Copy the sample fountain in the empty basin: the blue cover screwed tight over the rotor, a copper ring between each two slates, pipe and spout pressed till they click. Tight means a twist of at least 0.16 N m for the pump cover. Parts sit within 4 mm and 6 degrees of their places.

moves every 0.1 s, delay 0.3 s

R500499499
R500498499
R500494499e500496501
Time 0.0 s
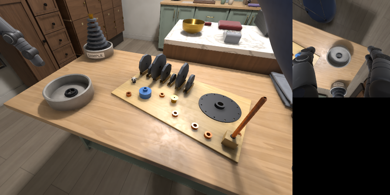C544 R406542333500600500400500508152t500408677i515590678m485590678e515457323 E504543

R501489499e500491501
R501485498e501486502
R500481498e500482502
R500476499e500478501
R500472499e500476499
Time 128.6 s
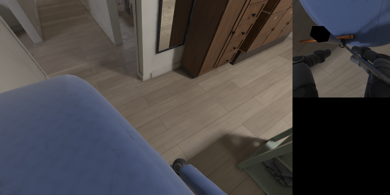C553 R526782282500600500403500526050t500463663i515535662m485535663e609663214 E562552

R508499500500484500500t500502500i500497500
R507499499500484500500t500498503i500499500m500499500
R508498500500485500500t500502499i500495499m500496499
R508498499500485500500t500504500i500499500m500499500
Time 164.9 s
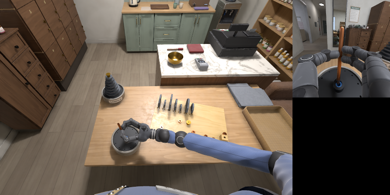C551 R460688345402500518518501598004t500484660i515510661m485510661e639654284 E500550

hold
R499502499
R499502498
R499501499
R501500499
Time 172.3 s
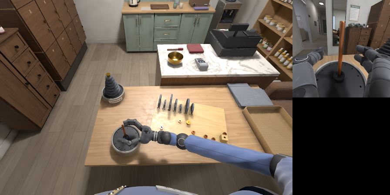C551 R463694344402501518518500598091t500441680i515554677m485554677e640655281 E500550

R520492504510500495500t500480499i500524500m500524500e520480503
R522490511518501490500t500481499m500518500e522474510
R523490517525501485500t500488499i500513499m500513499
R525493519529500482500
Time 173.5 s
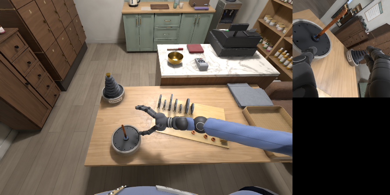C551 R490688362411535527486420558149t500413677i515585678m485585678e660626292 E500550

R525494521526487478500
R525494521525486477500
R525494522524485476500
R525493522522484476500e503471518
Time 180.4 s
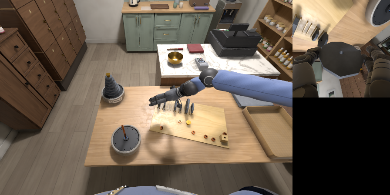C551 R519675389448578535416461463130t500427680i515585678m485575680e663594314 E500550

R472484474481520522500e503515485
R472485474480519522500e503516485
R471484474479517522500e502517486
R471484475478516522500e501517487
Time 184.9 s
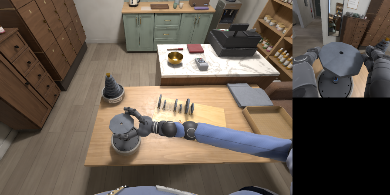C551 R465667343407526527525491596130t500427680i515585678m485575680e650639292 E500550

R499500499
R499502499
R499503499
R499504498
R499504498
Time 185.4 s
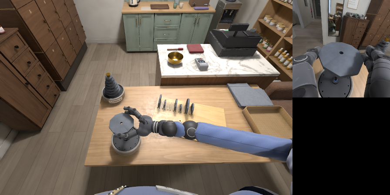C551 R465667343407526527525491596130t500427680i515585678m485575680e650640292 E500550

R499504499
R499504499
R499504499
R499498499
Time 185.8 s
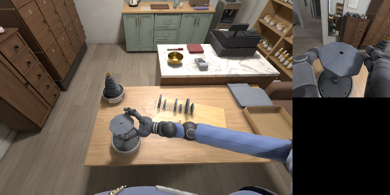C551 R464669343407525527525491596130t500427680i515585678m485575680e649640291 E500550

hold
hold
hold
hold
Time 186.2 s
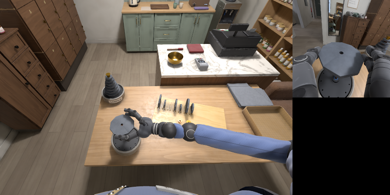C551 R465670343407525527525491596130t500427680i515585678m485575680e649641291 E500550

hold
R499495499
R499491499
R499490499
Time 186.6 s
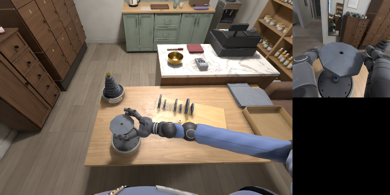C551 R465670343407526527525491596130t500427680i515585678m485575680e649641291 E500550

R499491499
R499494499
hold
hold
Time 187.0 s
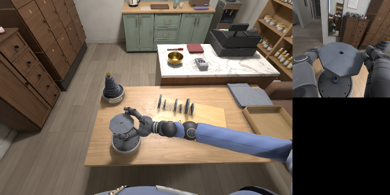C551 R465667343407526527525491596130t500427680i515585678m485575680e650640291 E500550

hold
R497500499
R496502499
R496503499
R497502499
R498502499
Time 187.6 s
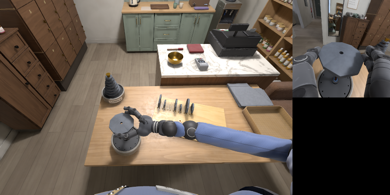C551 R464667343407526527525491596130t500427680i515585678m485575680e649640292 E500550

R499503499
R500504499
R500504499
R499498499
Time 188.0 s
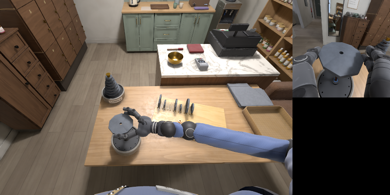C551 R463669343407526527525491596130t500427680i515585678m485575680e648641291 E500550

hold
hold
hold
hold
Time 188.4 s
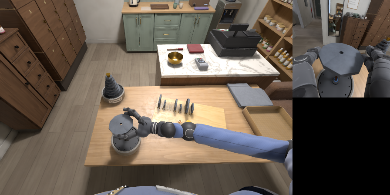C551 R463669343407526527525491596130t500427680i515585678m485575680e648641291 E500550

hold
R499495499
R499492499
R499491499
R499493499
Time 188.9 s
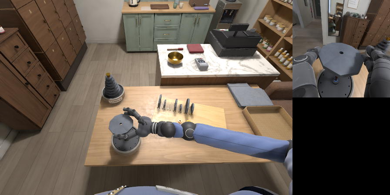C551 R463669343407526527525491596130t500427680i515585678m485575680e648641291 E500550

R499495499
hold
hold
hold
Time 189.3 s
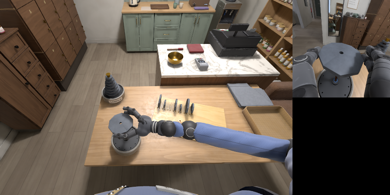C551 R463667343407526527525491596130t500427680i515585678m485575680e649641292 E500550

R500499498
R502500498
R504501497
R504502497
R503502497
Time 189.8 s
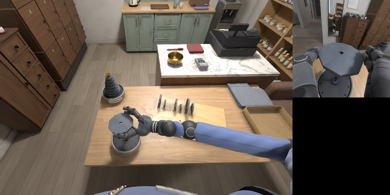C551 R464667343407526527525491596130t500427680i515585678m485575680e649640291 E500550

R501502498
R500503498
R499504499
R499504499
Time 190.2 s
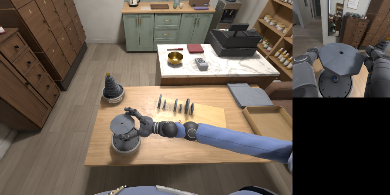C551 R466668343407526527525491596130t500427680i515585678m485575680e650640290 E500550

R499505499
R499505498
R500505498
R500503499
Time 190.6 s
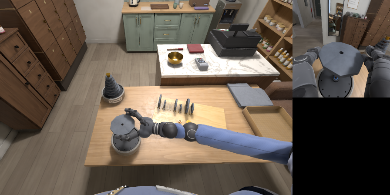C551 R466671343407525527525491596130t500427680i515585678m485575680e650641289 E500550

R499498499
hold
hold
R500498499
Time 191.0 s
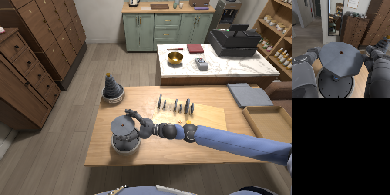C551 R465672343407525527525491596130t500427680i515585678m485575680e650642288 E500550

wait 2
R500500498
R500506499
R499515499
R499526499
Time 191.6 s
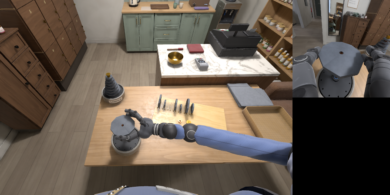C551 R466672343407525527525491596130t500427680i515585678m485575680e650642288 E500550

R500534499
R500538498e496509492
R500538499e495509493
R500539499e494510493
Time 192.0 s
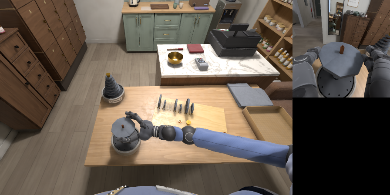C551 R465683343407525526525491596130t500427680i515585678m485575680e648645286 E500550

R500538498e493510493
R500536498e493509494
R500530499
R500523499
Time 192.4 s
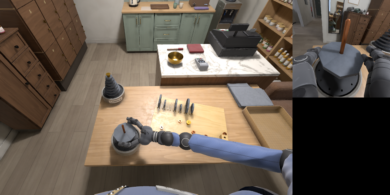C551 R466701343407525526525491596130t500427680i515585678m485575680e645650283 E500550

R500515498
R500506498
hold
hold
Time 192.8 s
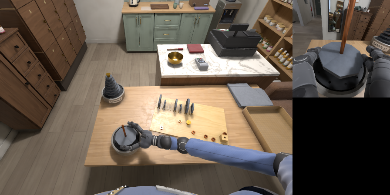C551 R466710343407525526525491596130t500427680i515585678m485575680e642653281 E500550

Rt500489496m500505500
Rt500480492m500504500
Rt500477491
R500500499t500489496m500505500
Rt500504502m500504499
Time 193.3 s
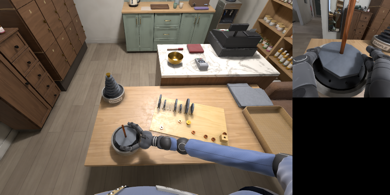C551 R466711343407525527525491596139t500420677i515585678m485578681e642653281 E500550

Rt500510504m500503498
Rt500509503
Rt500505502
hold
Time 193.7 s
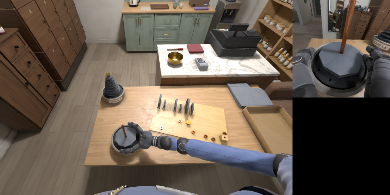C551 R466711343407525527525491596148t500413675i515585678m485582680e642653281 E500550

hold
R499491499t500507500i500491500m500493499
R499481499t500510500i500487500m500489499
R500469500501500498500t500509500i500488500m500489500
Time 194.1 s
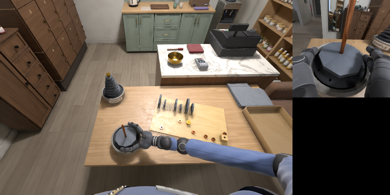C551 R466711343407525527525491596143t500418677i515585678m485582679e642653281 E500550

R503462501503499496500t500506500i500488500m500488500e514481511
R509467504507497492500t500504500i500488500m500488500
R515481507510495487500t500504500i500488500m500488500
R517492508511494485500t500506500i500488500m500488500
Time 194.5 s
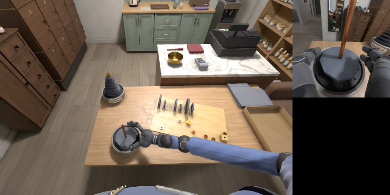C551 R466700343408528527525488596120t500428677i515571678m485570678e645649283 E500550

R517498507511493484500t500508500i500488500m500488500
R517501507511492484500t500509500i500488500m500488500
R517501507511492484500t500509500i500488496m500488494
R518502508511492484500t500509500i500488491m500488489
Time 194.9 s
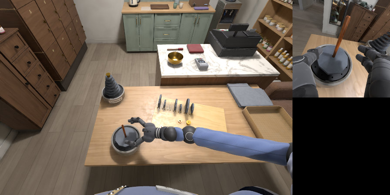C551 R474696346413542525513470594098t500435677i515556678m485555678e651639290 E500550

R518501508510491484500t500509500i500487484m500487483e506476521
R517500508509490484500t500509500i500488486m500489487e504475524
R517501507509489484500t500511493i500489491m500490493e502477523
R517501507509489485500t500512488i500491497m500492498e501479521
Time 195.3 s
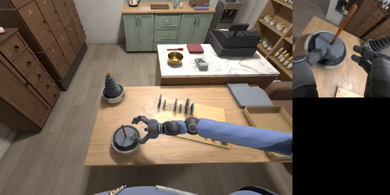C551 R482697349421557523493454589071t500445677i515539669m485538667e653631298 E500550

R517501507508488485500t500512484i500497499
R517501507507488484500t500512488i500496500
R517501508507488484500t500509493
R516501508507487485500t500507497m500499500
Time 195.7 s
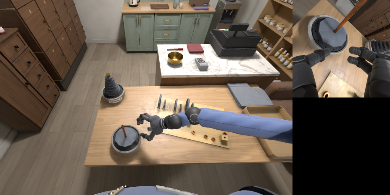C551 R490698352431570520469447579045t500461666i515528660m485527660e654622306 E500550

R516502507506486485500t500506499
R516502507505486485500t500497502i500497498m500496499
R517501508505486485500t500502500i500500499m500499500
R516501508504486485500m500501500e487479528
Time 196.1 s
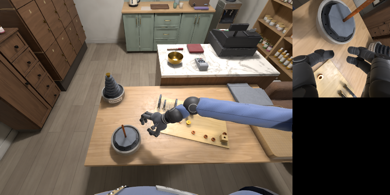C551 R498700356444581516444448565033t500471658i515526660m485526660e652615315 E500550

R516502507504485485500i500501501
R516502508503485485500m500501500
R517502507502485485500
R516501507502484486500
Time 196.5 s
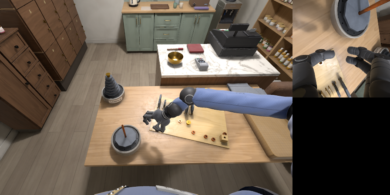C551 R506701359458590512423458547031t500472658i515525659m485525660e647607326 E500550

R516502507501484486500
R516502507500484486500
R516502507500484486500
R516506507499483486500e480482524
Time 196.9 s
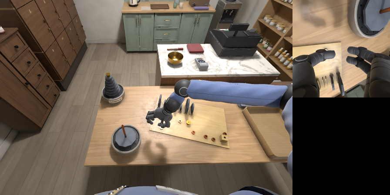C551 R515703362474596508407473526030t500473658i515525660m485526660e641601335 E500550

R516511507498484487500e476473528
R514523507498485488500e476484523
R511533505498488490500e479504513
R508537501499492494500e484514505
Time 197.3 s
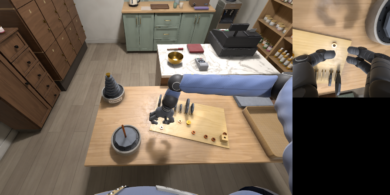C551 R524707366492600502400492501030t500473658i515525660m485526660e633593345 E500550

R504533500500497497500e491516500
R501524499500499499500
R499516499
R499506500
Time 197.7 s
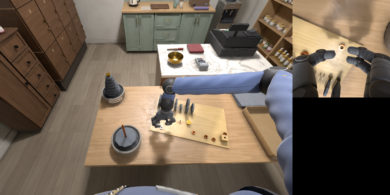C551 R527722367500600500400500491030t500473658i515525660m485526660e626596348 E500550

R498501499
hold
hold
hold
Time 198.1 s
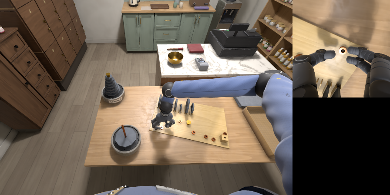C551 R527725367500600499400500490030t500473658i515525660m485526660e625599347 E500550

R499501499
R498503499
R498504498501500499500
R498504498
R499504498
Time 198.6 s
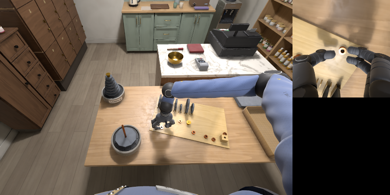C551 R527725367500600500400500491030t500473658i515525660m485526660e625600347 E500550

R499504499
R499504499
R499504499
R500504499
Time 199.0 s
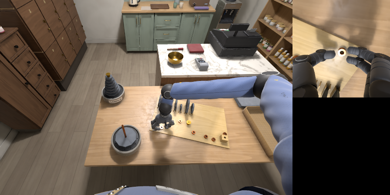C551 R526728367501600500400501491030t500473658i515525660m485526660e624601347 E500550

R499504499
R499504499
R499504499
R499504499
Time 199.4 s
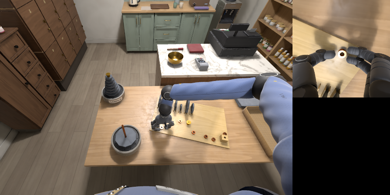C551 R526730367501600500400501491030t500473658i515525660m485526660e623602347 E500550

R500498499
Ri500501501m500501501
hold
hold
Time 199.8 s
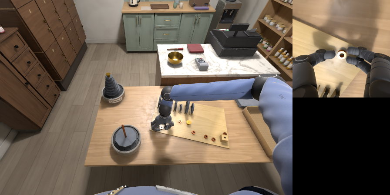C551 R527731367501600500400501491030t500473658i515525660m485525659e624603347 E500550

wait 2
Rt500505500i500495500m500495500
hold
Ri500495500m500495500
Rt500503500i500495500m500495500
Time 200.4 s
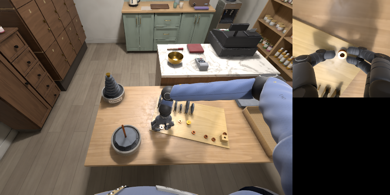C551 R527731367501600500400501491029t500474658i515525660m485525660e624603347 E500550

Ri500495500m500495500
Rt500503500i500495500m500495500
Rt500498500i500495500m500500499
Rt500499500i500499500m500499500
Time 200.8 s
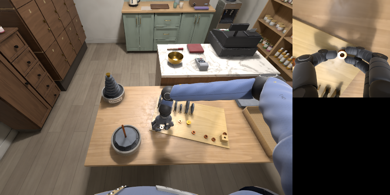C551 R527731367501600500400501491018t500478658i515518660m485519660e624603347 E500550

Rt500501499m500498499
Rt500504498i500499499m500497499
Rt500503499i500500499m500498499
Rt500503499i500499499m500498499
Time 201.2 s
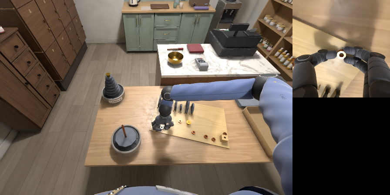C551 R527731367501600500400501491017t500477658i515516660m485518660e624603347 E500550

Ri500498499m500497499
Rt500503499
Rm500496499
R498496499
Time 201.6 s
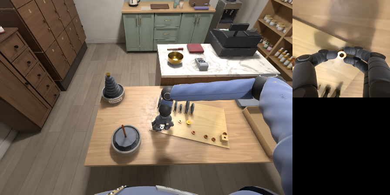C551 R527731367501600500400501491015t500479658i515516660m485517660e624603347 E500550

R498488499t500503499
R498478499500499500500
R496466498500497500500
R490456496500493500500t500504499i500498500m500495498
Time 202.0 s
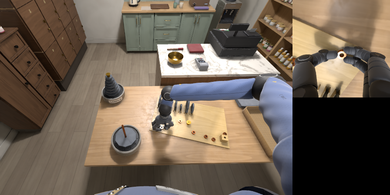C551 R526729367501600500400501490015t500479658i515515660m485517660e624602347 E500550

R481450493499486500500e491472515
R470449489499479499500t500505498i500497499m500495497
R461453486500472499500m500494497
R456459483499467499500
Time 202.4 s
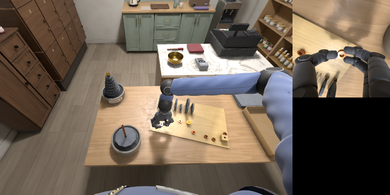C551 R522712365500600501402500480014t500480658i515515660m485517661e623593350 E500550

R454462482499465499500
R453463482499465499500e457477524
R453463482499465500500
R453463482499465500500
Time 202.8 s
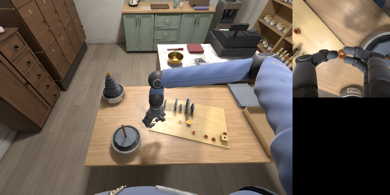C551 R506695359500600501421500439014t500480658i515515660m485517661e609584361 E500550

R453464481500465500500
R454464482500465500500
R454464482500465500500
R454465482499467500500e452466511
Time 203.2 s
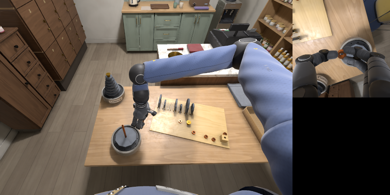C551 R487679352500600500461500408014t500480658i515515660m485517661e590574370 E500550

R458470483499469500500e451444510
R464481486500473500500e455435506
R474499489500480500500e462454501
R484511494499488500500e475476499
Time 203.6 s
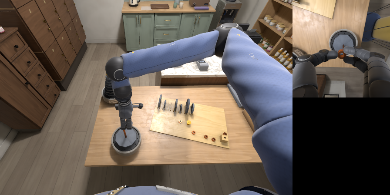C551 R469666345500600500509500400014t500480658i515515660m485517661e568558375 E500550

R493516497499495501500e489492499
R498511500e496495499
R500506499500500501500
hold
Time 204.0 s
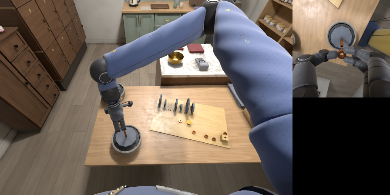C551 R462668343500600500530500405014t500480658i515515660m485517661e556543376 E500550

hold
hold
hold
R501501500
